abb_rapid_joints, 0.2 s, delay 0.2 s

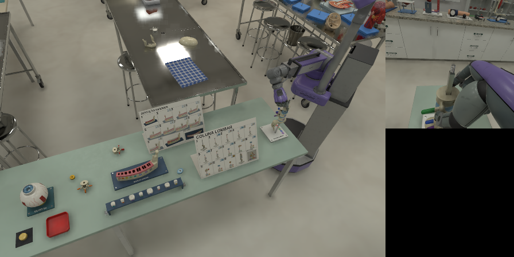R joints -70 100 68 46 -95 -37, 77 539 282, -41 -28 -87, -56 83 -1, 26, tips 15 13 122, 16 76 123, 7 32 70, -8 29 64, -17 31 57. Torso joints 606. Base. Camera -81 1839 1390, 36 -53 -76, -81 -59 3
MoveAbsJ [-70.4,100.0,67.8,45.7,-94.7,-37.1], vmax, fine, tool0;
g_MoveTo 26.0;
Set_thumb [15.5,13.3,122.3];
Set_index [15.9,76.1,123.0];
Set_middle [6.6,32.3,69.7];
Set_ring [-7.6,29.0,64.1];
Set_little [-17.3,30.6,56.7];
Set_torso [606.4];
Set_base [0.0,0.0,0.0];

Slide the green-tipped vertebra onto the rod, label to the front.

MoveAbsJ [-70.3,97.7,64.2,45.4,-93.0,-38.8], vmax, fine, tool0;
g_MoveTo 11.0;
Set_thumb [15.5,19.3,122.3];
Set_index [15.9,70.2,123.0];
Set_middle [6.6,31.9,70.4];
Set_ring [-7.8,29.2,63.2];
Set_little [-16.7,30.7,57.6];
Set_base [0.3,0.0,0.0];
